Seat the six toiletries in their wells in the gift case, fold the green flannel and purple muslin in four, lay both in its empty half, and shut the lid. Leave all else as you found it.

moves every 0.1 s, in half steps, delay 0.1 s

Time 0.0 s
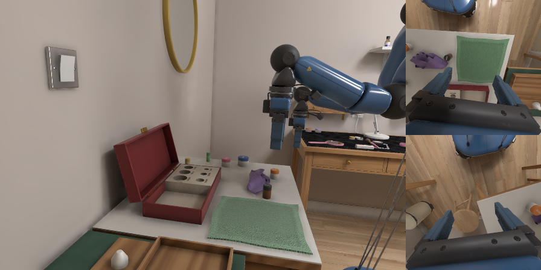C512 R613576557500600500465500406094e690521537 L554546437500600500466500406094e629513433

hold
B501501500
B505505502
L500500500 B510509503
B515514505
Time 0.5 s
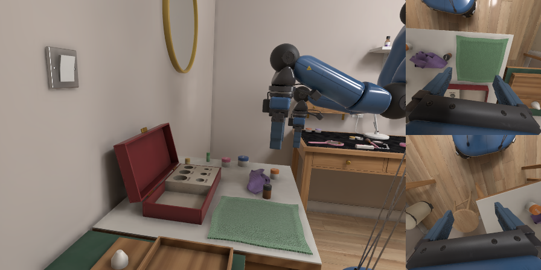C512 R611575556499600500466500406094e689521536 L553546436500600500466500406094e628513433

B519518506
B523523507
B526526508
B529528510
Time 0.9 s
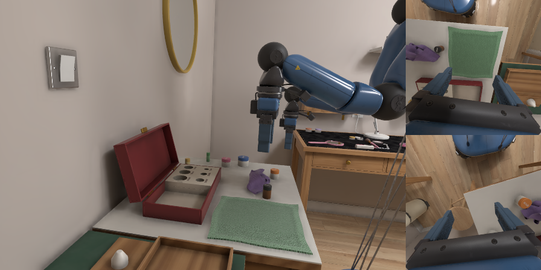C512 R598576549500600500468500405094e678521532 L542546428500600500468500405094e619513427

B531530511
B533532511
B534533511
B534533511
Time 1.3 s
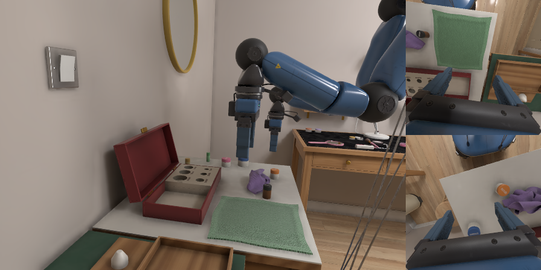C512 R577576537500600500471500404094e658521523 L525546414500600500471500404094e603513416

B534533511
B533533511
B532532510
B529529510
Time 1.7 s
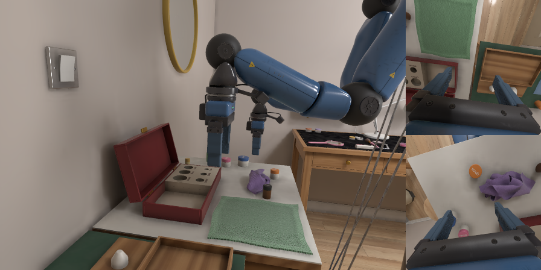C512 R556576523500600500474500403094e638521512 L508546399500600500474500403094e586513403

B527526509
B523522508
B520519506
B516515505
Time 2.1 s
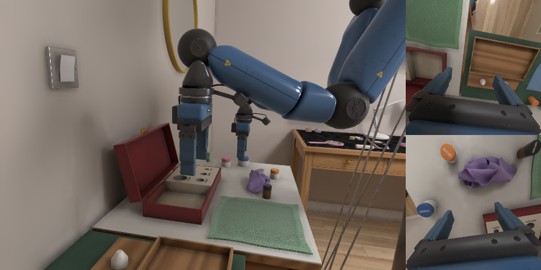C512 R540576512500600500477500403094e621521503 L495546387500600500477500403094e573513393

B511511504
B506506502
hold
hold
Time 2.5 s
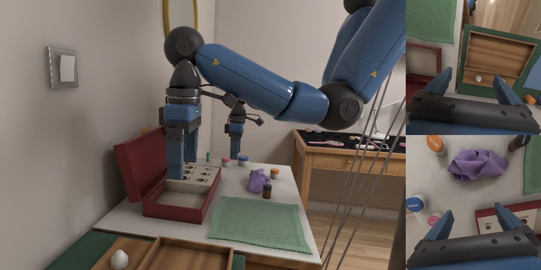C512 R534576508500600500477500403094e614521499 L491546382500600500478500402094e567513388

hold
hold
hold
hold
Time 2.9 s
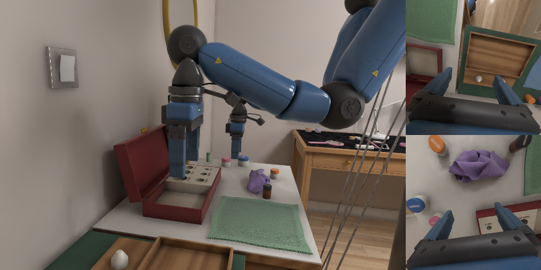C512 R535576509500600500477500403094e614521499 L492546383500600500478500402094e567513388

R528504504501500504493
R559506511502500511484
R583510516503500513500
R591510515503500515474
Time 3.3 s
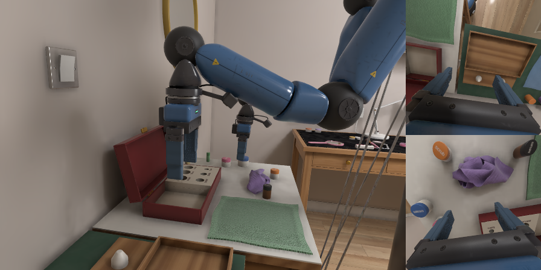C512 R543577510495600501477500403094e622522498 L491546383500600500478500402094e567513388

R593512516505500515500
R591512515505500515485
R589512515503498515500
R585514516503498515494
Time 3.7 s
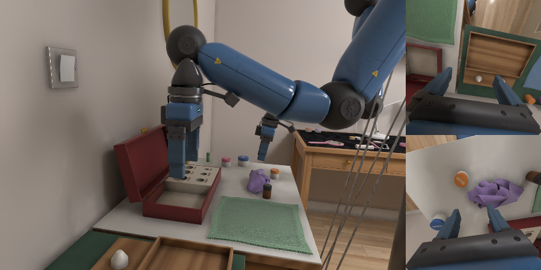C512 R564579514483598504478500402060e648522493 L491546383500600500478500402094e567513388

R569522513504500511500
R547524508502500509500
R524516503501500504500
R508506502
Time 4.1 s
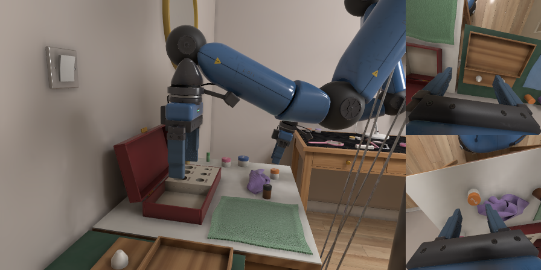C512 R577584516475597505478499402054e664516484 L491546383500600500478500402094e567513388

hold
hold
R499524494
R500546490
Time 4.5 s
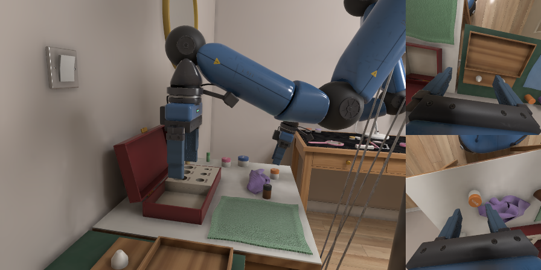C512 R577584516475597506478500402054e665516483 L491546383500600500478500402094e567513388

R502550492
R499540496500500500477
R498524498
R500510500
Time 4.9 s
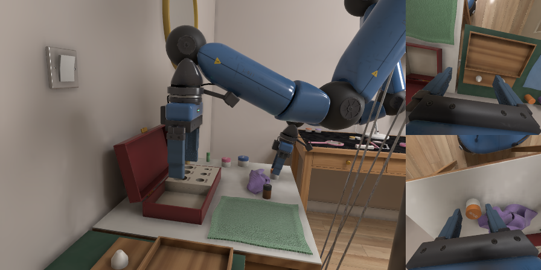C512 R577594514475597506478500402054e664517485 L491546383500600500478500402094e567513388

hold
hold
hold
R500500500500500500496
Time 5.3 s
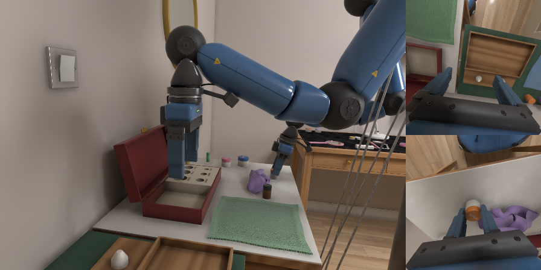C512 R577595514475597506478500402034e664517485 L491546383500600500478500402094e567513388

hold
hold
R500466500
R496434499
R476424499
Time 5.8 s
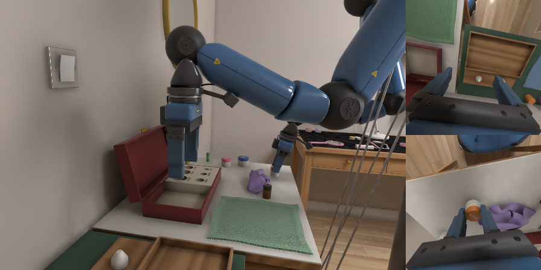C512 R577590514475597506478500402034e665516485 L491546383500600500478500402094e567513388

R451428498
R425452496
R405482496
R396496496
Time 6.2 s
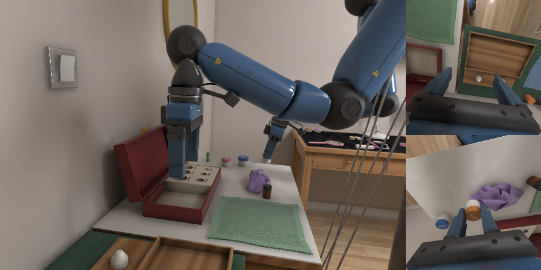C512 R564578514475597506478500402034e659519489 L492546383500600500478500402094e567513388

R396498496
R399498495
R401496493
R401496495
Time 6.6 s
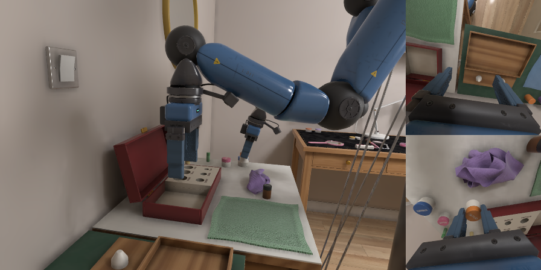C512 R541578513475597506478500402034e637523496 L491546383500600500478500402094e567513388

R399498495
R399498495
R401498495
R399496495
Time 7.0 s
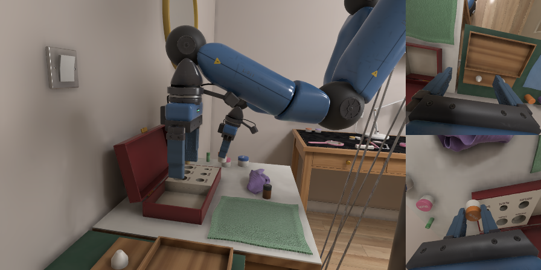C512 R519577512475597506478500402034e615521499 L491546383500600500478500402094e567513388

R401496495
R401498495
R405504494
R427514497
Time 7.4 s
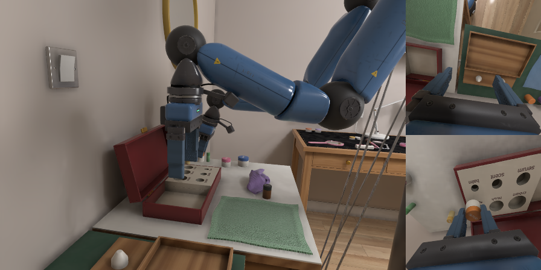C512 R496577511475597506478500402034e593514500 L491546383500600500478500402094e567513388

R453522498
R478518499
hold
R502500500
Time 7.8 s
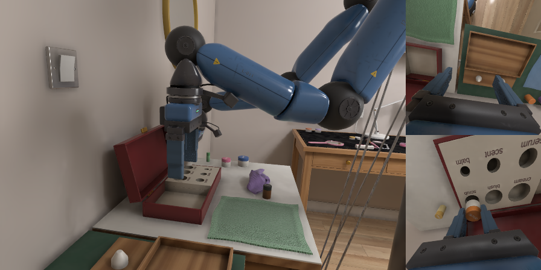C512 R487581510475597505478500402034e579506501 L491546383500600500478500402094e567513388

hold
hold
hold
R504504501
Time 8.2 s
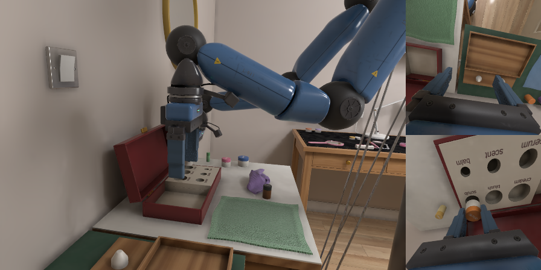C512 R487581510475597505478500402034e579506501 L491546383500600500478500402094e567513388

R508506500
R506506499
R502508500
R500510500
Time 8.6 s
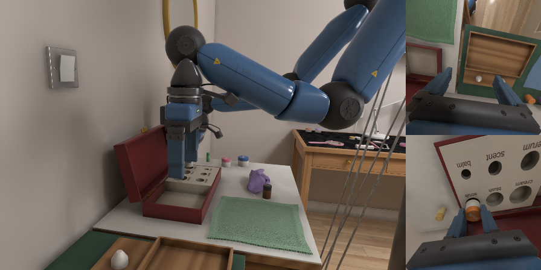C512 R488583510475597505478500402034e580506501 L491546383500600500478500402094e567513388

R500510500
R500512500
R500514500
R500518500
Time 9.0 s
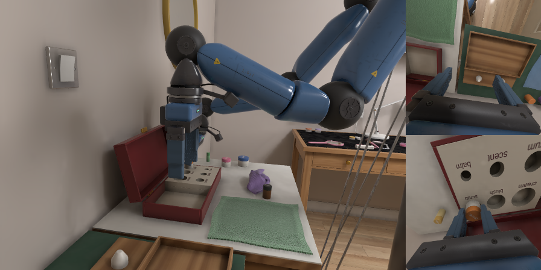C512 R488586510475597505478500402034e579506501 L491546383500600500478500402094e567513388

R502520500
R502512500
hold
hold
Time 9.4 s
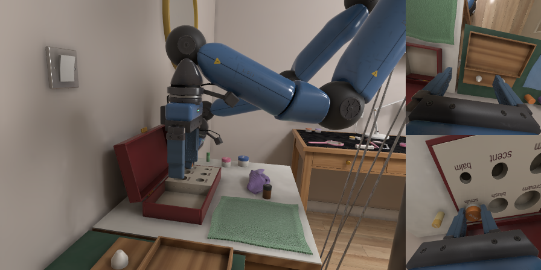C512 R488589510475597506478500402034e578504501 L491546383500600500478500402094e567513388

R502502500500500500510
R502502500500500500507
hold
hold
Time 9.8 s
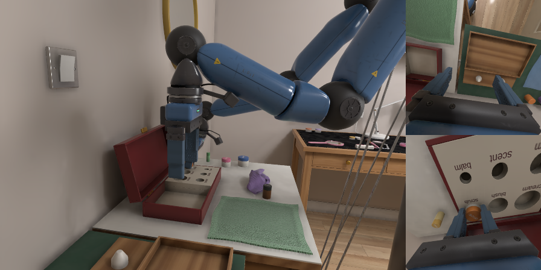C512 R488589510475597506478500402034e578505501 L491546383500600500478500402094e567513388

hold
hold
hold
hold
R500494500
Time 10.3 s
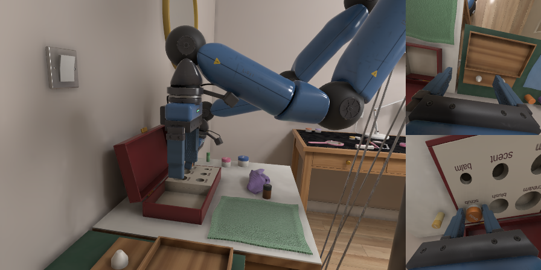C512 R489589510475597506478500402041e578505501 L491546383500600500478500402094e567513388

R501468504
R505444513
R516442540498500498500
R529454567499500494500
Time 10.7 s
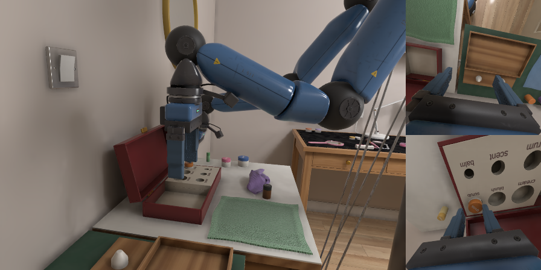C512 R489581513475597505478500402041e581507501 L491546383500600500478500402094e567513388

R535476585499500494500
R536496591499500494497
R537504594499500494500
R535502593499500494500
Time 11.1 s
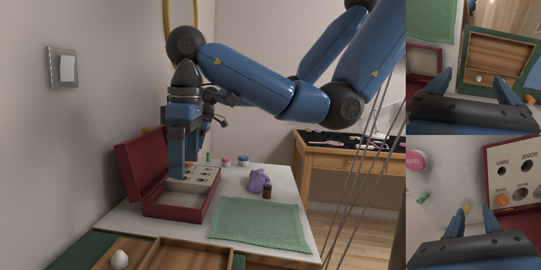C512 R497577531479598505478500402041e585509508 L491546383500600500478500402094e567513388

R535500593499500494500
R537500594499502494500
R538506590499502494500
R535514585499500494500
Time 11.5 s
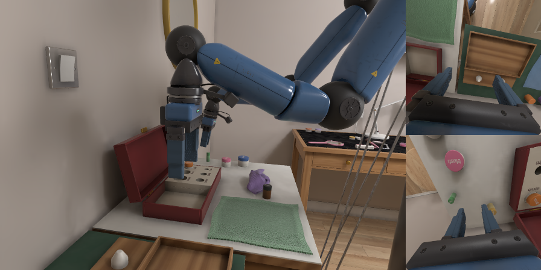C512 R505577552484599504478500403038e586508516 L491546383500600500478500402094e567513388

R524526562
R515532536500500498500
R507522514
hold
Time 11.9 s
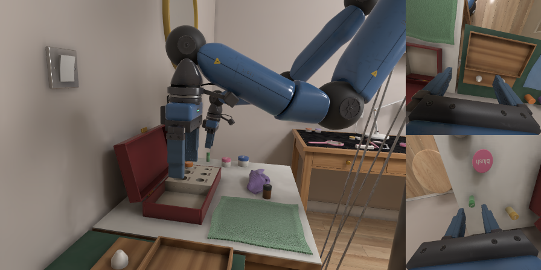C512 R510583564487599503478500402038e585505524 L491546383500600500478500402094e567513388

hold
hold
R498522502
R495542503
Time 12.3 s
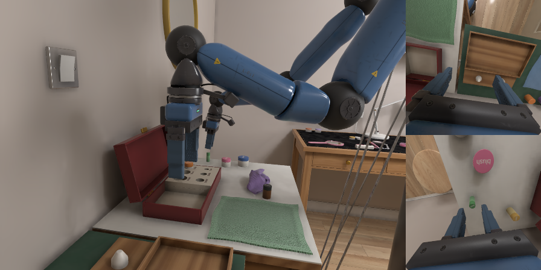C512 R510584564486599503478500402038e585504524 L491546383500600500478500402094e567513388

R495546503
R498538502500500500475
R500522500
R502508498
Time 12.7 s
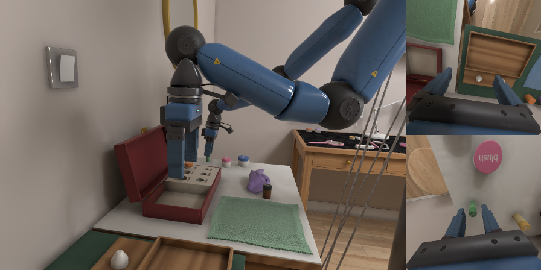C512 R509593565487599503478500402037e579499527 L491546383500600500478500402094e567513388

R502502498
hold
hold
R500500500500500500496
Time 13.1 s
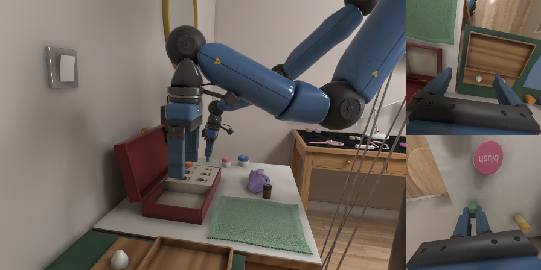C512 R509594564487599503478500402016e578498528 L491546383500600500478500402094e567513388

hold
hold
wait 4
R502500502
hold
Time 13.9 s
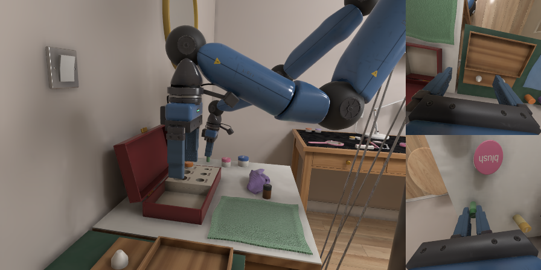C512 R509594564487599503478500402016e578498527 L491546383500600500478500402094e567513388

hold
R500500500
R500496500
R500468500
R499438496
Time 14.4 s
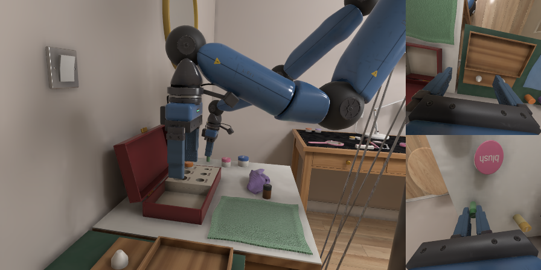C512 R509593565487599503478500402016e579498527 L491546383500600500478500402094e567513388

R500426473
R499426447
R497450420
R495478401
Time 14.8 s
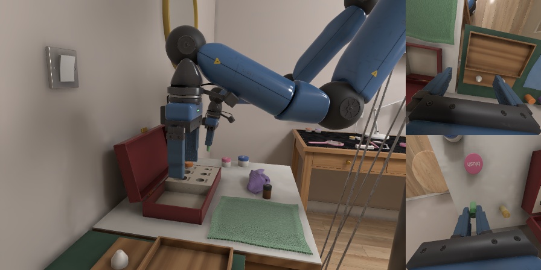C512 R509577557486599504478501402016e587507520 L491546383500600500478500402094e567513388

R494494394
R494498394
R494500394
R494498394
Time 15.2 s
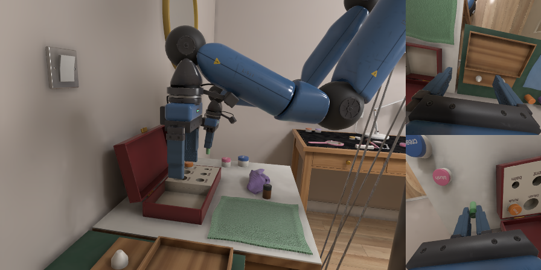C512 R508576534487599504478501402016e591512510 L491546383500600500478500402094e567513388

R494498394
R495502399
R497514420
R497524446
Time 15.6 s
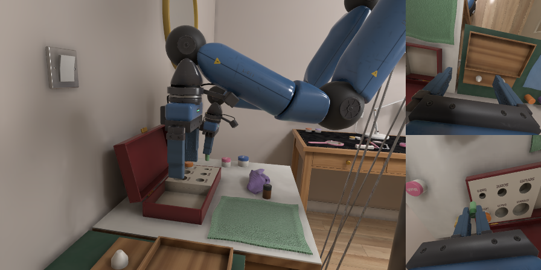C512 R506576511487599504478501402016e593514501 L491546383500600500478500402094e567513388

R500520473
R500510492
hold
hold
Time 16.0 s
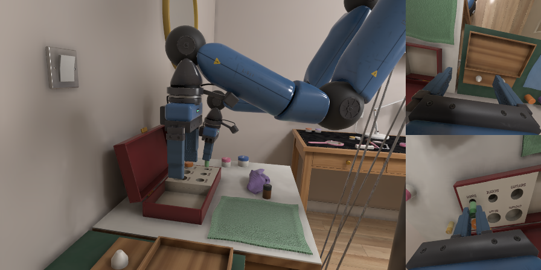C512 R506580506487599503478500402016e593514499 L491546383500600500478500402094e567513388

hold
hold
R500506500
R500512502
R500512502
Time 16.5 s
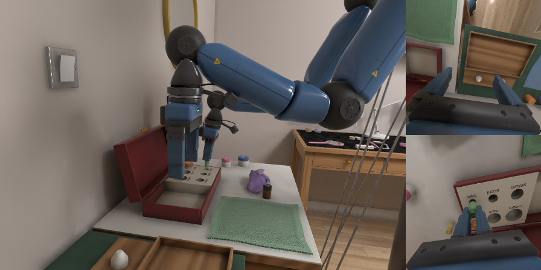C512 R506580506487599503478500402016e593514499 L491546383500600500478500402094e567513388

R500510502
R500512500
R500514500
R500518498
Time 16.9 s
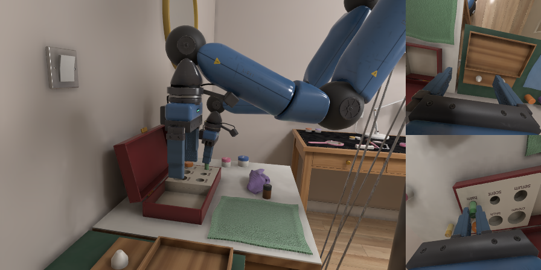C512 R506583506487599503478500402016e593514499 L491546383500600500478500402094e567513388

R500520500
R500512500
R502504500
hold
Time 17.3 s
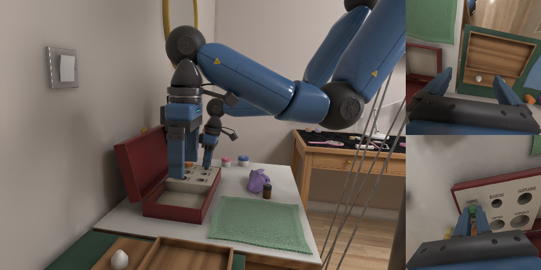C512 R506587506487599503478500402016e592513499 L491546383500600500478500402094e567513388

hold
R500502500500500500510
R500502500500500500507
hold
hold
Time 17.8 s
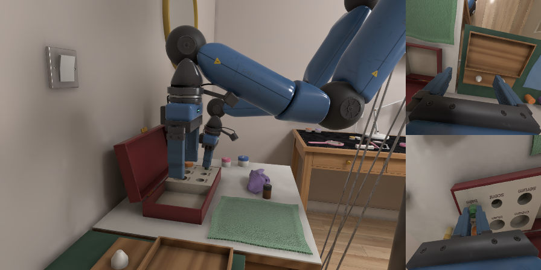C512 R506587506486599503478500402017e592513499 L491546383500600500478500402094e567513388

hold
hold
hold
hold
R500482500
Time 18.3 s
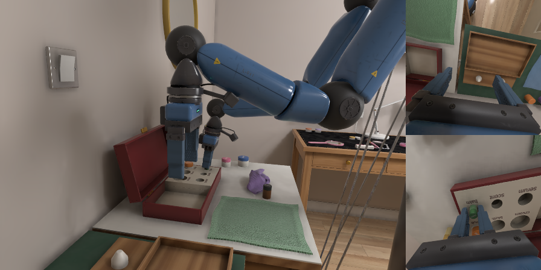C512 R506587506486599503478500402023e592513499 L491546383500600500478500402094e567513388

R502452502
R509434516500500500506
R522434539500500502500
R536452561501500504515
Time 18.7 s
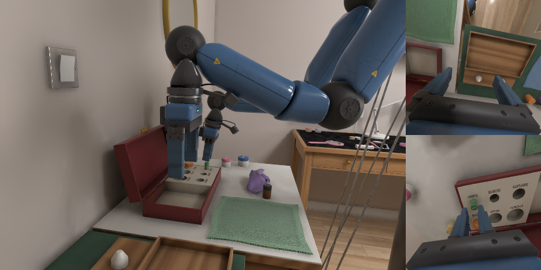C512 R506578508486599503478500402023e594514500 L491546383500600500478500402094e567513388

R545482579501500506500
R547504588501500506523
R549510588503500507500
R549510588503500507509
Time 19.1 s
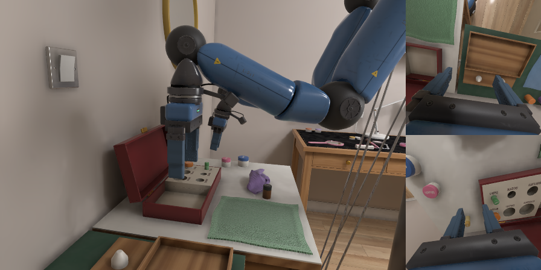C512 R515573524482598503478499402046e604518503 L491546383500600500478500402094e567513388

R549510588503500507500
R544516581503500505507
R537530567503500505500
R528542549
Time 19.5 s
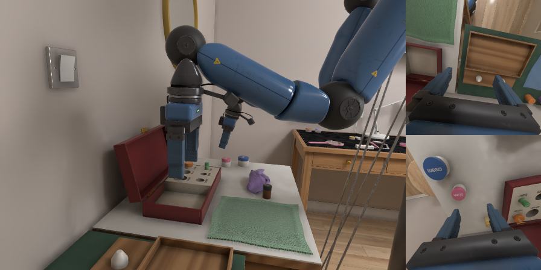C512 R526575543477597505478500402062e612520506 L491546383500600500478500402094e567513388

R517546528
R506536511
hold
hold
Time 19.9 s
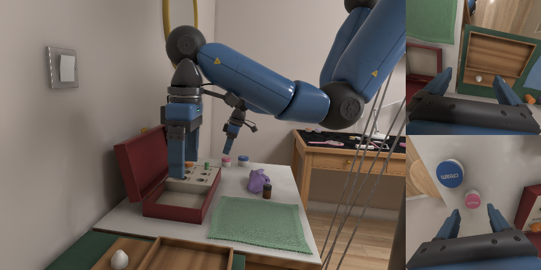C512 R530585550476597505478500402062e613520507 L491546383500600500478500402094e567513388

hold
R502500500500500502500
hold
R500500500
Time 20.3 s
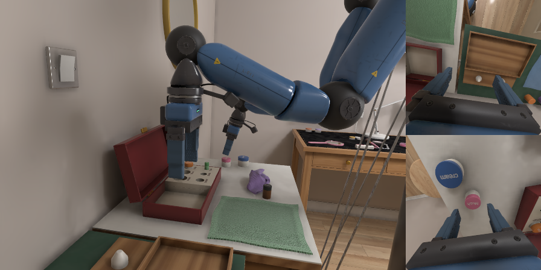C512 R530585550475597506478500402062e614520507 L491546383500600500478500402094e567513388

R498510500
R497530497
R497544497
R498544500
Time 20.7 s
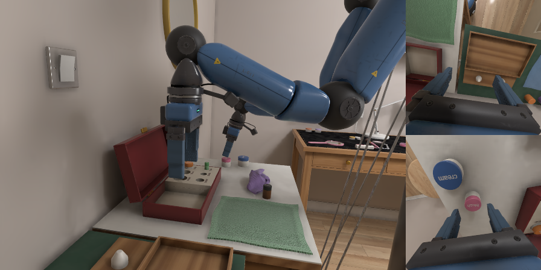C512 R529588550475597506478500402062e613520508 L491546383500600500478500402094e567513388

R500532500500500500476
R502516500
hold
R500500500
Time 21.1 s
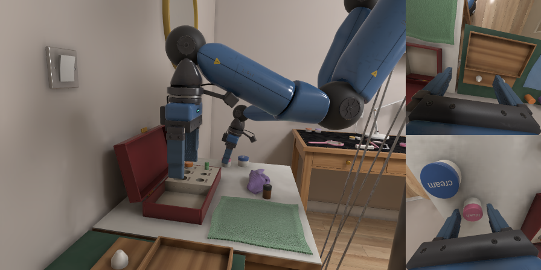C512 R529595550475597505478500402052e612520508 L491546383500600500478500402094e567513388

hold
hold
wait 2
R500466498
R497432495
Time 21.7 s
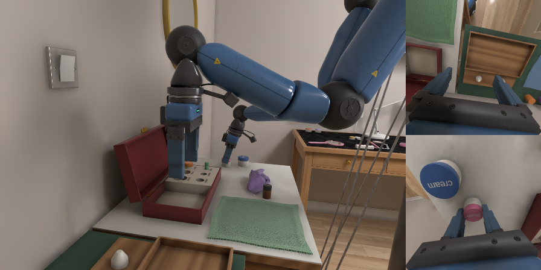C512 R529595550475597506478500402040e612520508 L491546383500600500478500402094e567513388

R482420480
R468428458
R449454440
R438482427
